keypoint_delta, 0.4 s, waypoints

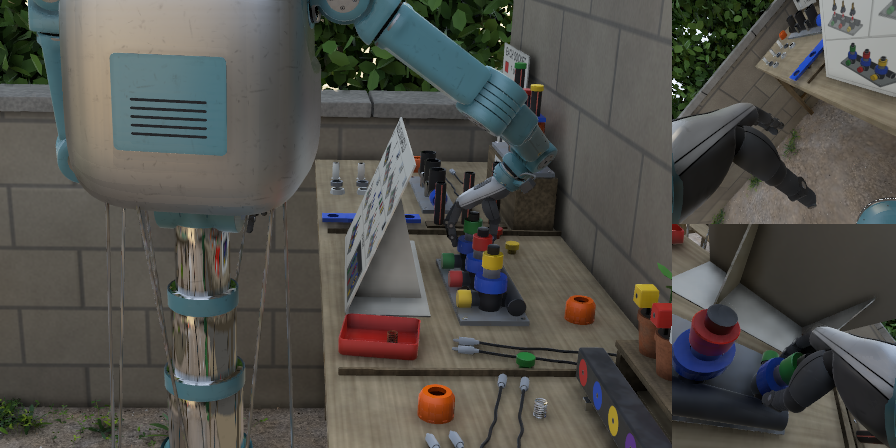R 289 599 1766, 0 100 -1, -96 0 29, 51, tips 15 14 125, 22 79 125, 4 79 125. L -152 576 1810, 0 100 0, -13 0 -99, 96, tips 15 12 123, 21 -106 124, 4 -106 125. Base. Camera 670, 1 31 95, 100 -2 0

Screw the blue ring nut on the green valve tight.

R500500499460500471542500533t500505500i500496500m500498500 L500500500 B500500500
